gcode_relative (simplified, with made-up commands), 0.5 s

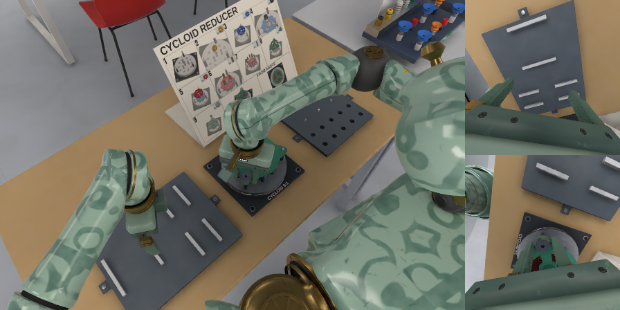R 392 109 91, 0 0 -100, 71 71 0, 35. L 376 347 116, 1 0 -100, 96 -29 1, 110. Base. Camera 66 308 754, 50 -25 -83, -48 -88 -2

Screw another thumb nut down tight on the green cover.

T1 G91 G1 X-0.9 Y-0.1 Z-0.4 A0.3 B-0.2 C59.8 S35.4
